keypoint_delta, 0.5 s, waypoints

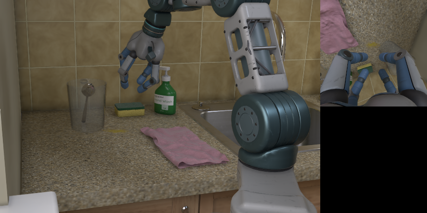R -70 277 1205, -32 91 26, -72 -41 55, 46, tips 0 -33 157, 32 0 158, 0 33 157, -32 0 158. Camera 1355, 1 28 96, 100 -3 0

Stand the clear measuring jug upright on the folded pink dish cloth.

R447493564467493491477490485t500500501i501500500m500500500r500500500
